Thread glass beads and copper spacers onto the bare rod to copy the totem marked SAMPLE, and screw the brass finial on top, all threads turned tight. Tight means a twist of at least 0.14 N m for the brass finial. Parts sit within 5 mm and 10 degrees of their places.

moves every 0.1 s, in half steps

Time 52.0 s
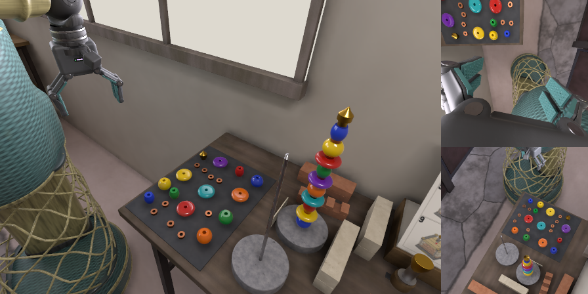C538 R424571383500600500417501445112e360508282

hold
B500500504
B500500513
B500500526
B500500539
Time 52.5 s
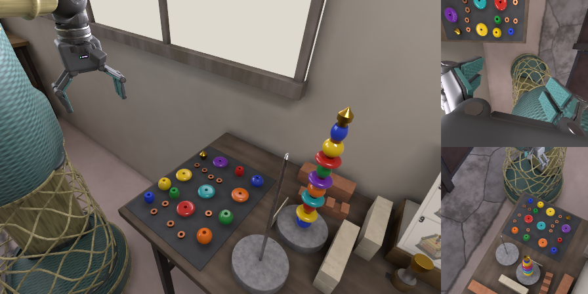C538 R425571389500600500420501440112e365508283

R501500504 B500500550
B500500560
B500500568
B500500573
R500500502 B500500576
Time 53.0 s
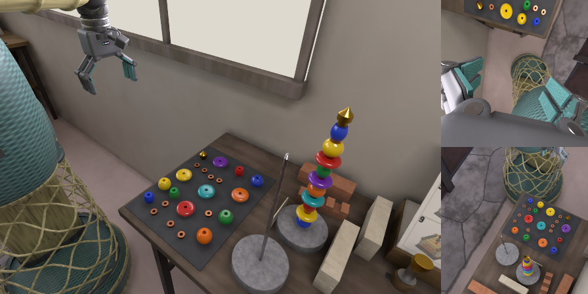C538 R425571416500600500437500423112e391508298

B500500577
B500500575
B500500570
B500500564
B500500555
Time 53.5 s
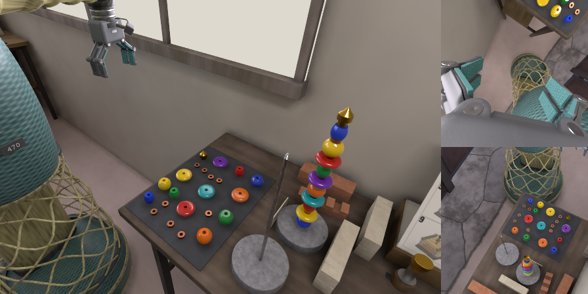C538 R418571444500600500459500409112e416508322

R500500498 B500500545
B500500533
B500500520
hold
R502500498
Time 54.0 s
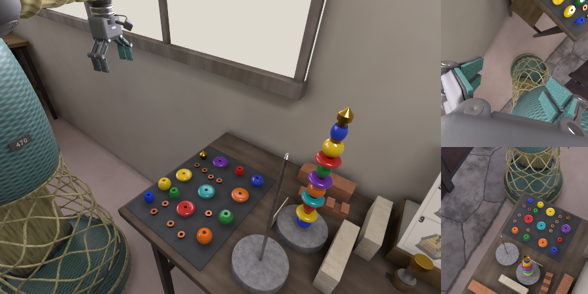C538 R414571453500600500467500406112e424508333

hold
hold
hold
hold
R520510489500500500460
R544520478498500500460
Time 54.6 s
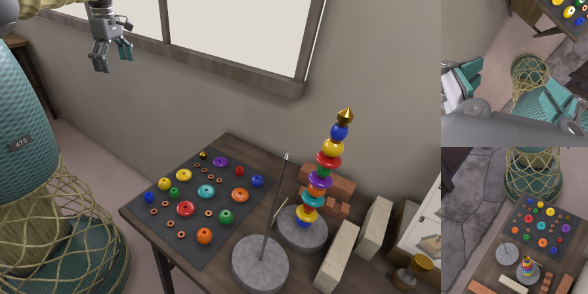C538 R416572452500600500466500406112e425509332

R568530466498502498460
R583536459499502496460
R590540455498504492476
R594540452495508487500
R594538452494512483500
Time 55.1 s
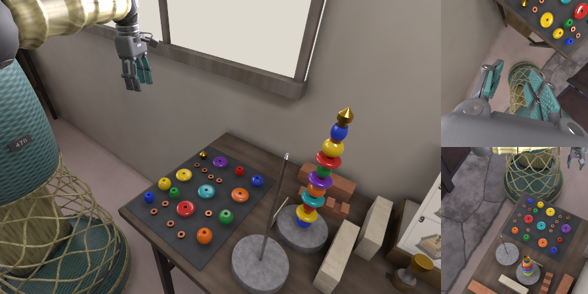C538 R438582440505600498463500407052e427516322

R592538453492512481500
R593538451491512479500
R594538452491512479500
R594538452489514480500
R594538452489516478500
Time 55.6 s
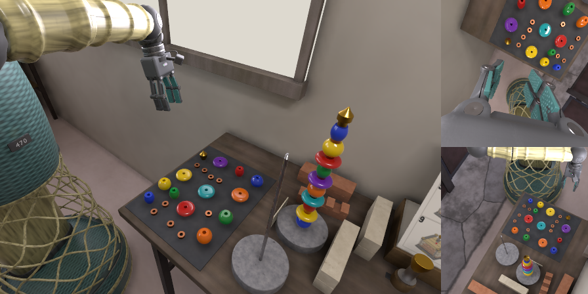C538 R463592427520597488452500412052e426516318

R594540454487514476500
R594540454487514478500
R592540455487514478500
R592540453487514478500
R592540455485514479500
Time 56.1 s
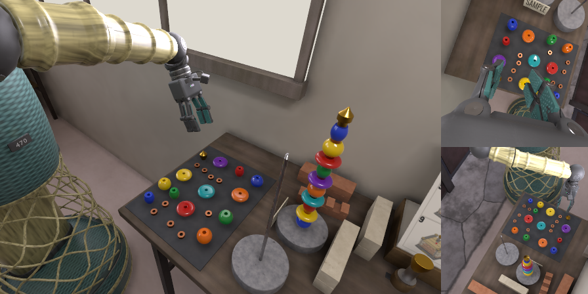C538 R488604414535590474441500420052e428518322

R592542455485514481500
R593544457486514483500
R593546457488512482500e521534528
R593546459488510484500e523542528
R591548459489510486500
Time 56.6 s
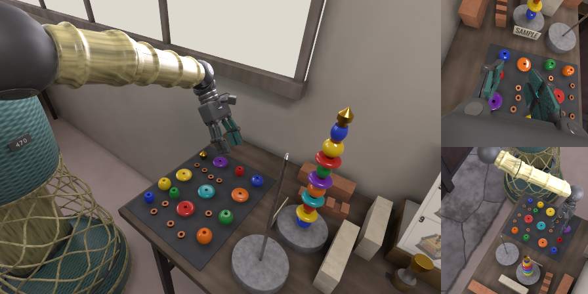C538 R513616402543580458431499428052e433526329

R590550462491508488500
R584548465494504491500
R569540470
R549528481
R526514490
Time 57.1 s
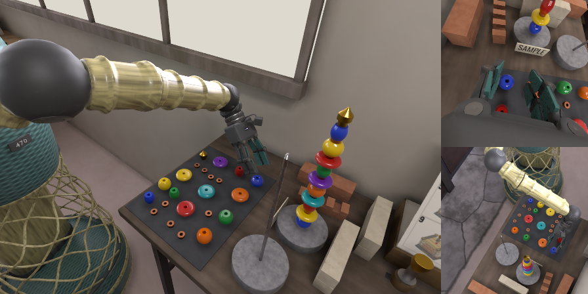C538 R533627393545576453428499431052e438537334

hold
R500498502500500498500
hold
R500502502
R502518502
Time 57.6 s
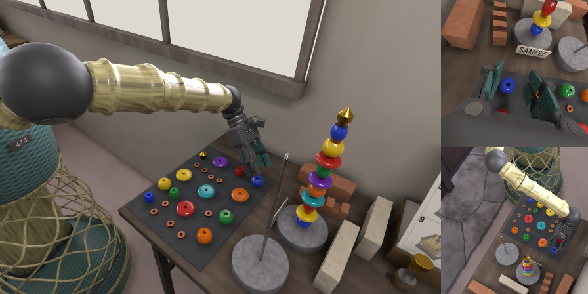C538 R534628393546575453428500431052e438538335

R507536503
R511550502
R508552498
R505542495
R505528495
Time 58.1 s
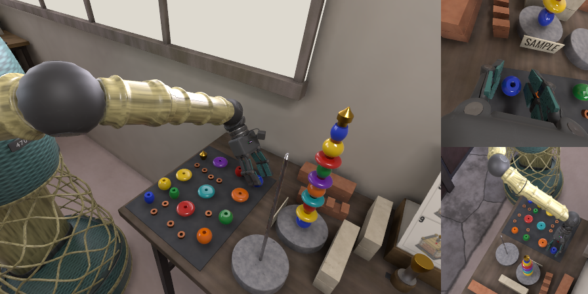C538 R536640393545575452428500431052e440545337

R502514498
R500504500
hold
R500500500500500500484
hold
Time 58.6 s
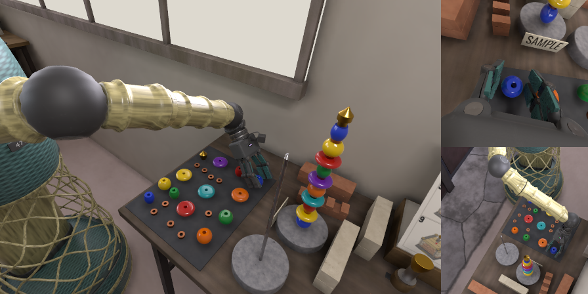C538 R537642392546575453428500431047e440547337

R500500500
hold
hold
R500498500500500500494
hold
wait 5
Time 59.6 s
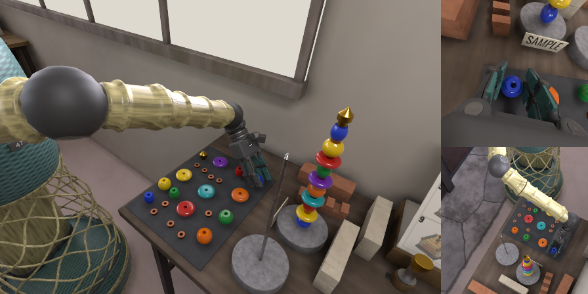C538 R537642392545575453428500431040e440547337

R500476500
R500452500
R499422496
R496404493
R497392488500500500500
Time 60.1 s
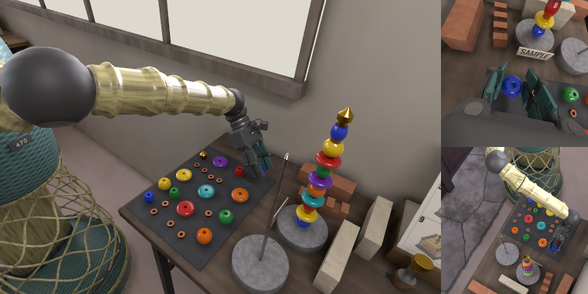C538 R537627392546575453428500431040e438537335

R498390484
R499390478
R498392474e475448471
R497394466e474450467
R496396462e472450467
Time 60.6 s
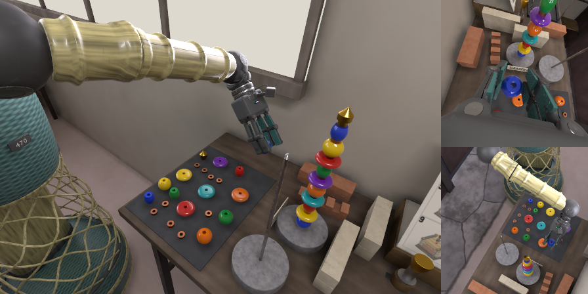C538 R536598385546575453428500430040e431522327

R496398454
R495400450
R496404444
R494408438
R493414432
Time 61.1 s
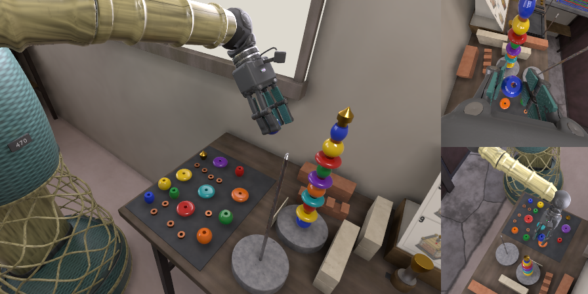C538 R534571371546575453428500430040e422509316

R492416426
R492424418
R491432412
R491446406
R490454400
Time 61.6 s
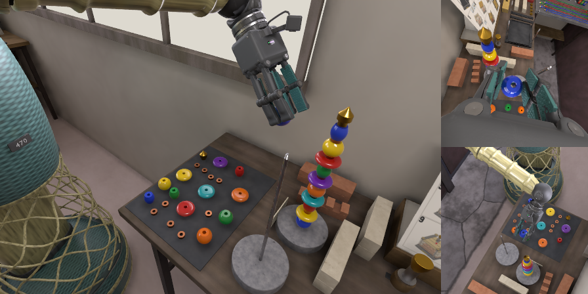C538 R532552348546575453428500430040e411502301

R490470398
R490482400
R492496420
R494504444e483510461
R496504472
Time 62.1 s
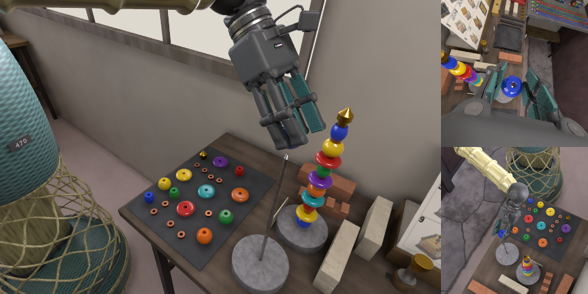C538 R530548326546575453428500430040e403502286

hold
hold
hold
R500504500
R500508500
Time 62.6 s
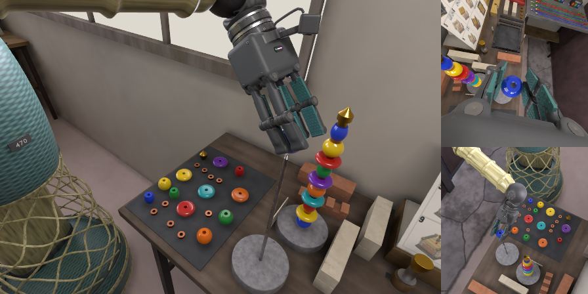C538 R529549324546575453428500430040e403502285

R500512500
R500514500
R500516500
R500518500
R500526502
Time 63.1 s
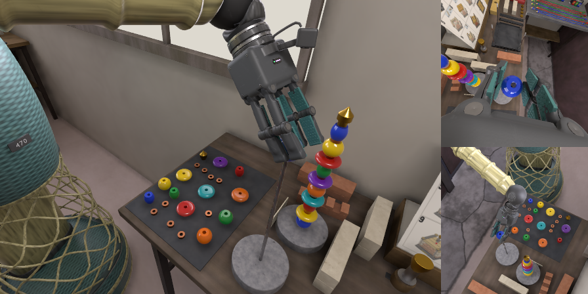C538 R529553324546575453428500430040e403503285

R500536502
R498558502
R498582500
R500598500
R500606502
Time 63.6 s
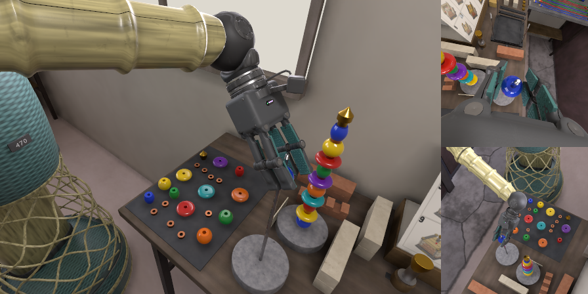C538 R530571324546575453428500431040e406509283

R498608502e524546489
R498610500e524548489
R498608500e525548492
R498608502
R498608500
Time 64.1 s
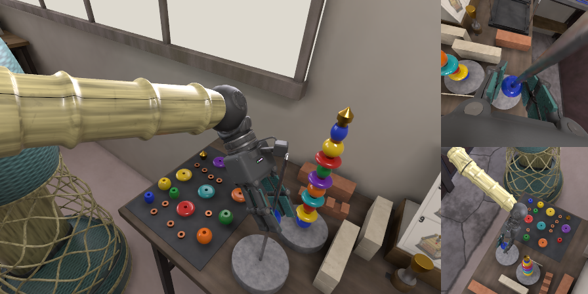C538 R529601324546575452428500431040e413522281

R500606500
R498606500
R498602502e522552499
R498586500e520550500
R498566500e515538501
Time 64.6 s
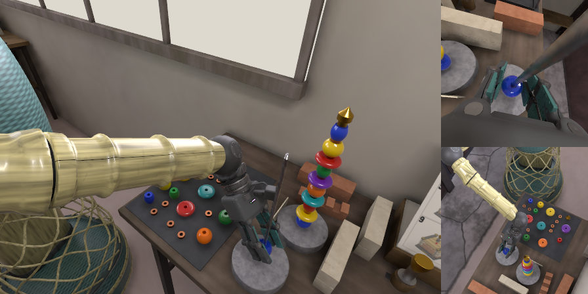C538 R530628324546575452428500431040e419535281

R498542502e511524502
R498526502500500500512
hold
R500504500
hold
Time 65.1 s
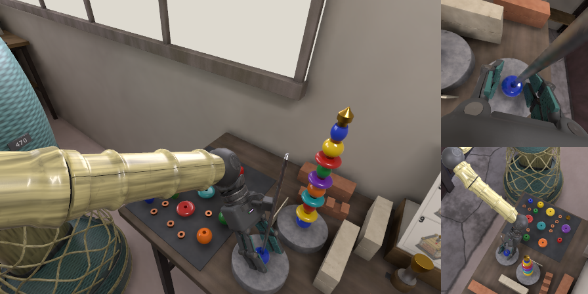C538 R529635324546575452428500431052e421539282

hold
hold
R482492518
R461484537500500500478
R438476551
R418472553
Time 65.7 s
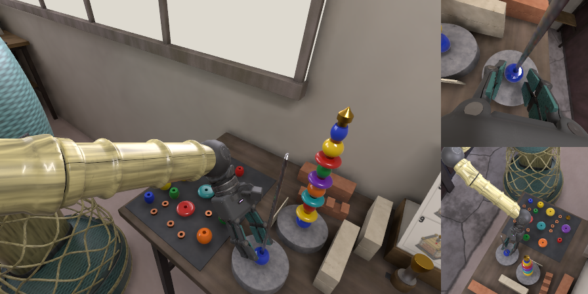C538 R522632331546575453428500430033e420534282

R406470548e479466490
R398472539
R395476536
R395480536
R394486540e485474499
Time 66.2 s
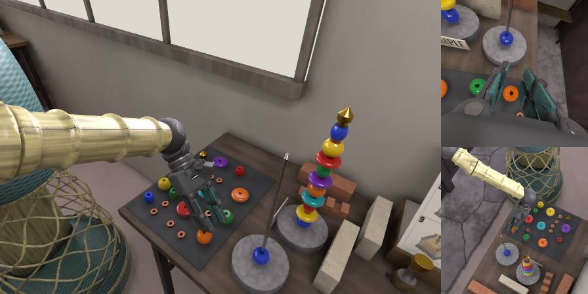C538 R495625342547575453428501430030e414524280

R394494540e490482500
R398508541e500488508
R407520543e510496518
R429530538e520508524
R454534531
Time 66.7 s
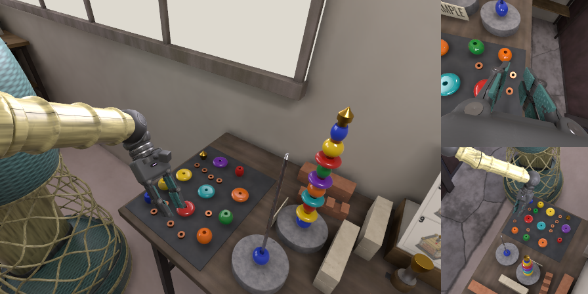C538 R472627352547575453428501430030e414522282

R479522515
R493508506
hold
hold
R505516495
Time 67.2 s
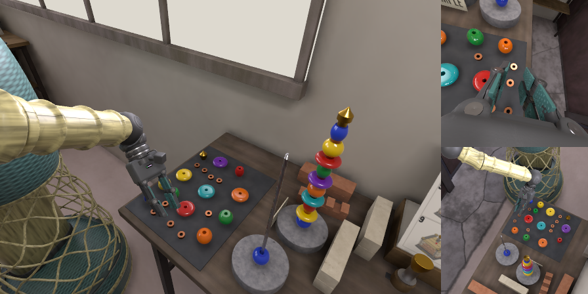C538 R467631355546575452428500431030e416523284

R510532490
R512542489
R508542492
R507534492
R505524495
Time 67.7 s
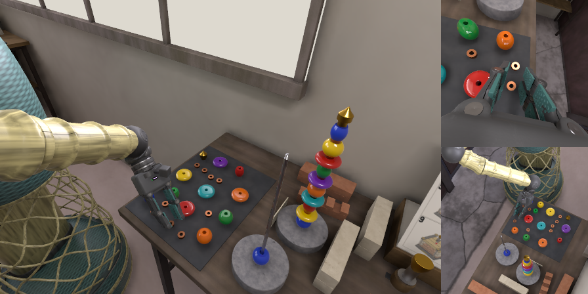C538 R470641352546575452428500431030e419529284

R502514498e503514495
hold
hold
R498498500500500500484
hold
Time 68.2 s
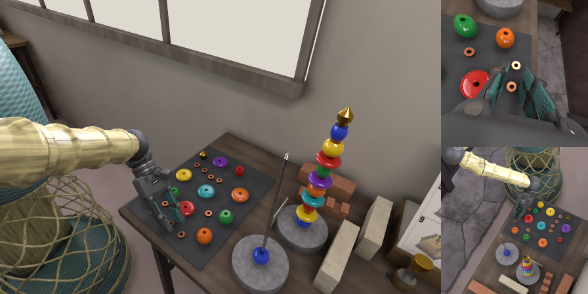C538 R470642352546575453428500431025e419531284

hold
hold
hold
R500500500500500500494
hold
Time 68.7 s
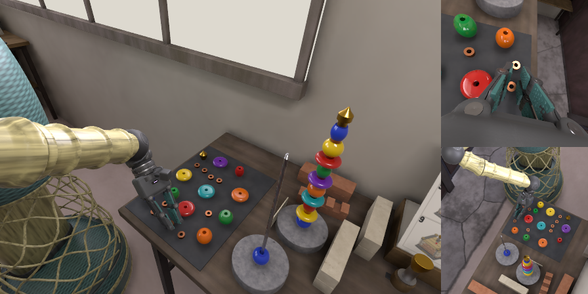C538 R470642352546575453428500431018e419531284

hold
R502480500
R502456500
R504430499
R510412498e466450485
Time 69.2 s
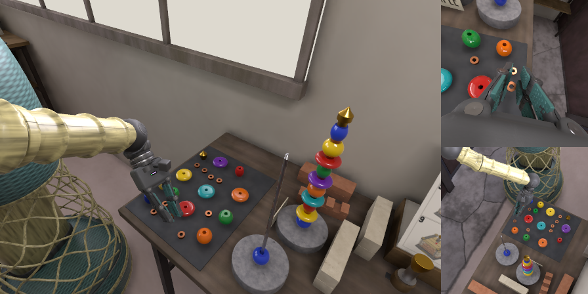C538 R471632352546575453428500430018e416525283

R517400494e461450482
R522396489
R526398488
R530400487
R535402484e462462488
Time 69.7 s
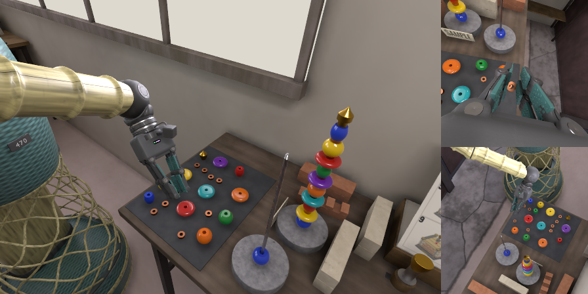C538 R478604349546575453428500431018e405511279

R541404481e466468487
R544406478e469470490
R549406479e474472495
R552410478e479478498
R556414475e484480502
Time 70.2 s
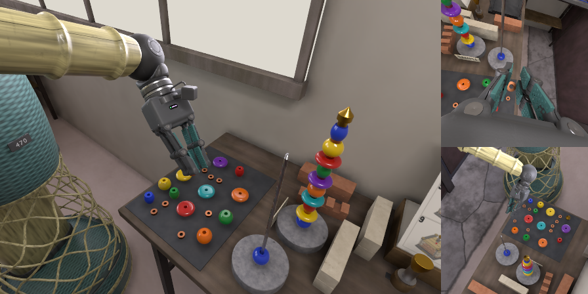C538 R490579343545576453428500431018e397503276

R559416472e488484503
R563420472
R567424471
R571428470
R575432467
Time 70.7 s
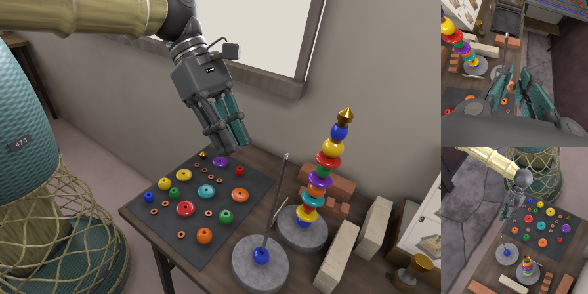C538 R508559334545576453428500431018e396500279

R576440465
R582452463
R582466463
R567484471
R547496479
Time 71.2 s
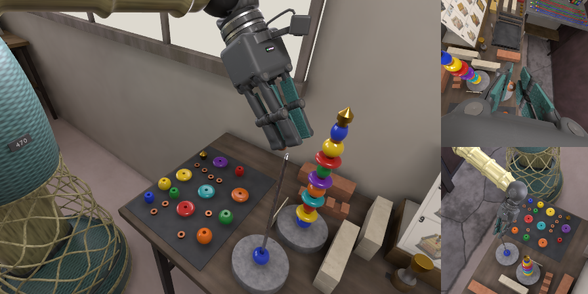C538 R528549325545576453428500431018e402502284

R524500489e513514501
hold
hold
hold
hold
hold
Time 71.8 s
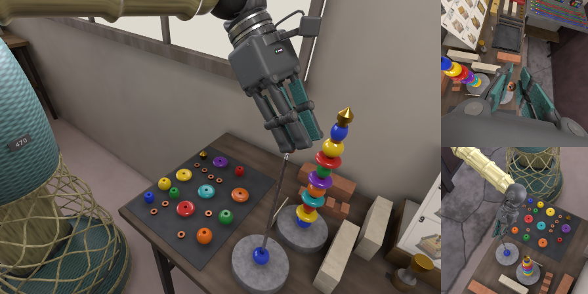C538 R529549324546575453428500431018e403504284

R500502502
hold
hold
hold
R500502500
R500506500
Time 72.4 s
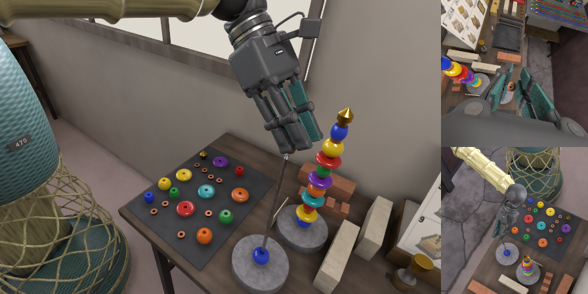C538 R530550324546575453428500431018e404504284

R500512500
R498516500
R498518500
R500518500
R500526500
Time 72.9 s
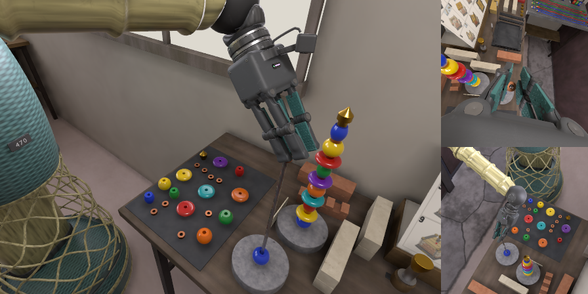C538 R530555324546575453428500431018e404505284

R500540502
R500564502
R500590500
R500606500
R500608500
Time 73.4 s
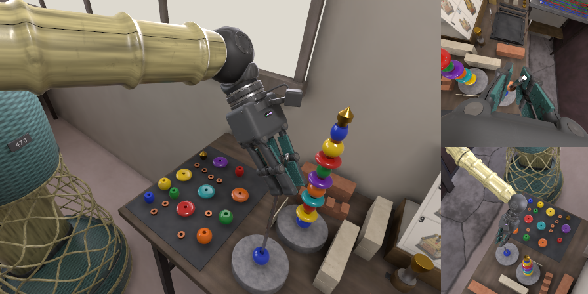C538 R530576324546575452428500431018e407511282

R498610500e522548487
R498612502e524552489
R500612500e523550493
R498612500e524550497
R498610502e524550499
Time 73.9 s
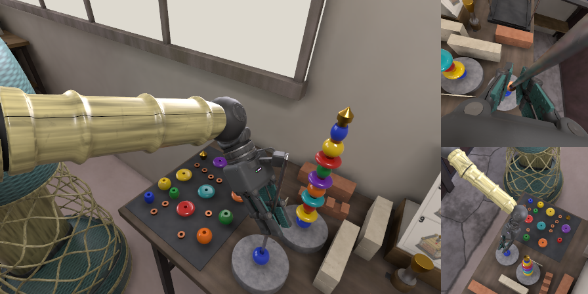C538 R530607324545575452428500431018e414525280

R498606500e525550501
R500590500e521544502
R498570500e515534501
R498544502e510526500
R498528502500498500512e506516499
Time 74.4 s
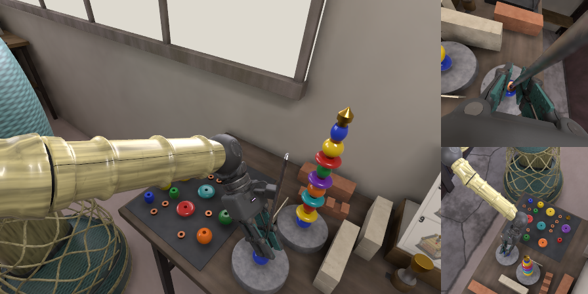C538 R530626324546575452428500431018e419535280

R500514500
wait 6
R500498500
hold
hold
hold
